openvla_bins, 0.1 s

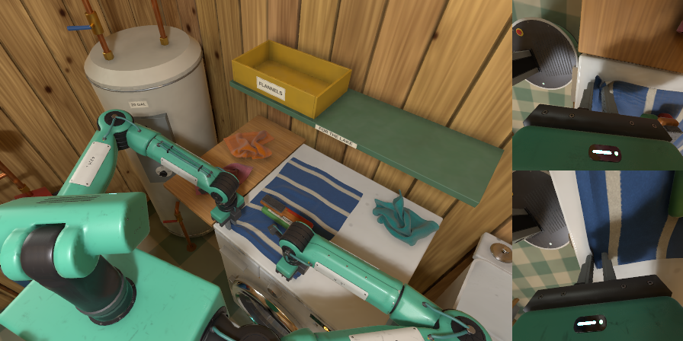R 110 314 900, 3 66 75, 65 -58 49, 17. L -88 186 1021, 3 66 75, 65 -58 48, 16. Base. Camera 899, -3 -66 -75

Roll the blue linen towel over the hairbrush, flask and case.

128 128 128 128 128 128 32 128 128 128 128 128 128 31 128 128 128
